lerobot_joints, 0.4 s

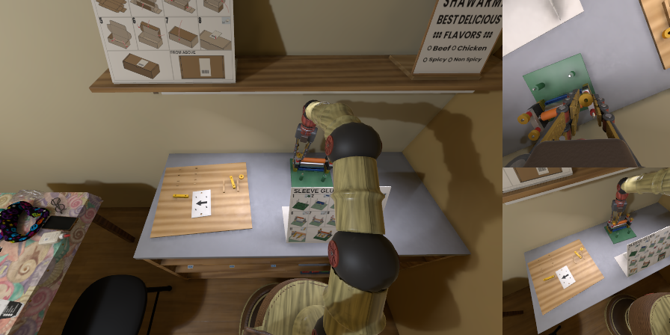R joints -8 41 18 61 0 60 -162, 773 104 180, 1 0 -100, 17 99 0, 28. Torso joints 268. Base. Camera 55 209 932, 60 14 -79, 22 -98 0
{"j1.pos": -7.9, "j2.pos": 41.0, "j3.pos": 17.6, "j4.pos": 60.7, "j5.pos": -0.1, "j6.pos": 59.8, "j7.pos": -162.4, "grip.pos": 21, "t1.pos": 267.7, "forward.pos": 0.0, "left.pos": 0.0, "turn_left.pos": 0.0}

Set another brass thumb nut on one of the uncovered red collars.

{"j1.pos": -7.6, "j2.pos": 42.3, "j3.pos": 17.3, "j4.pos": 59.5, "j5.pos": 0.3, "j6.pos": 60.1, "j7.pos": -162.9, "grip.pos": 0, "t1.pos": 267.7, "forward.pos": 0.2, "left.pos": 0.1, "turn_left.pos": 0.0}
